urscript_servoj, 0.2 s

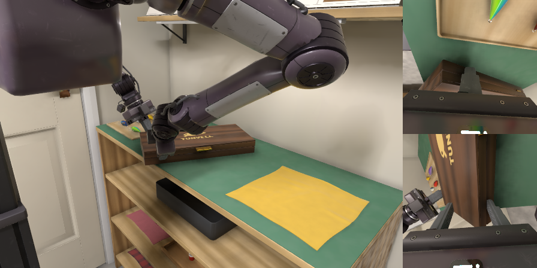R joints 66 29 -124 113 10 -35 -22, 351 93 857, 38 67 -64, -31 -56 -77, 66. L joints 81 70 -123 104 -24 6 33, 433 249 827, 22 -46 -86, 98 12 19, 0. Torso joints 788. Base. Camera -128 -548 1202, 67 65 -36, 70 -71 1
servoj([1.1483, 0.5125, -2.1618, 1.9769, 0.1689, -0.6091, -0.3839]) # right
rq_move(103) # right
servoj([1.4130, 1.2154, -2.1523, 1.8111, -0.4229, 0.0977, 0.5761]) # left
rq_move(255) # left
set_torso([0.788])
set_base([0.000, 0.000, 0.0000])

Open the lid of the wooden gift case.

servoj([1.1234, 0.5027, -2.1346, 1.9260, 0.1919, -0.5095, -0.3375]) # right
rq_move(106) # right
servoj([1.4012, 1.1992, -2.1525, 1.8257, -0.4207, 0.1374, 0.5782]) # left
set_base([0.000, 0.000, -0.0007])
